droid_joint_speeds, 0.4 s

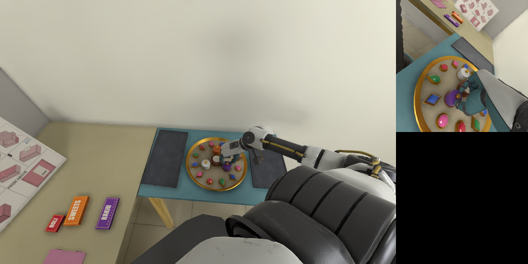R joints -24 58 103 85 -47 -55, 306 -400 836, 0 0 -100, 65 76 0, 11, tips 15 29 124, 16 65 125, 6 45 63, -10 42 56, -22 41 51. Torso joints 449. Base. Head -36 50. Camera 52 -51 1547, 52 -37 -77, -58 -81 0

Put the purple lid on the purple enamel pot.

[0.44, -0.04, -0.11, -0.04, -0.39, 0.12, 0.62, 0.000, -0.013, 0.000, -0.001, 0.012, 0.000, 0.000, 0.001, 0.018, 0.000, -0.004, 0.006, 0.000, 0.002, 0.007, 0.000, 0.000, 0.000, 0.000, 0.00, 0.00]
